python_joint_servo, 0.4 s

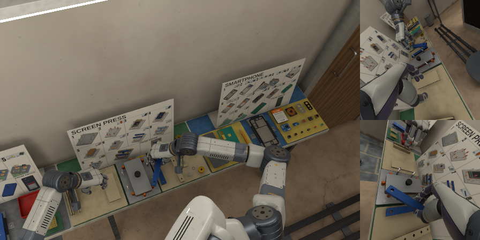R joints 50 44 -70 106 60 -51 2, 508 -91 85, 1 1 -100, 56 83 1, 17, tips 15 31 124, 23 62 126, 6 63 124, -10 43 56, -22 42 51. L joints 38 50 -46 103 86 -69 -46, 482 183 114, 0 0 -100, -15 99 -1, 38, tips 14 -20 124, 24 -73 125, 7 -74 125, -10 -40 66, -21 -39 59. Torso joints 814. Base. Camera -12 158 1404, 44 -27 -86, -40 -91 8
right.servo_j([0.878, 0.766, -1.222, 1.847, 1.043, -0.891, 0.030])
right.gripper.move(0.017)
right.move_thumb(0.015, 0.031, 0.124)
right.move_index(0.023, 0.062, 0.126)
right.move_middle(0.006, 0.063, 0.124)
right.move_ring(-0.010, 0.043, 0.056)
right.move_little(-0.022, 0.042, 0.051)
left.servo_j([0.669, 0.876, -0.809, 1.804, 1.505, -1.201, -0.800])
left.gripper.move(0.038)
left.move_thumb(0.014, -0.020, 0.124)
left.move_index(0.024, -0.073, 0.125)
left.move_middle(0.007, -0.074, 0.125)
left.move_ring(-0.010, -0.040, 0.066)
left.move_little(-0.021, -0.039, 0.059)
torso.move(0.814)
base.move(0.000, 0.000, 0.000)

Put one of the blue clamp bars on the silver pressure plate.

right.servo_j([0.761, 0.662, -1.166, 1.999, 0.555, -1.153, 0.687])
right.gripper.move(0.001)
right.move_thumb(0.017, 0.051, 0.117)
right.move_index(0.022, 0.051, 0.122)
right.move_middle(0.006, 0.054, 0.121)
right.move_ring(-0.011, 0.042, 0.056)
right.move_little(-0.021, 0.041, 0.052)
left.servo_j([0.644, 0.942, -0.775, 1.810, 1.551, -1.198, -0.829])
left.move_thumb(0.015, -0.019, 0.124)
left.move_middle(0.006, -0.074, 0.125)
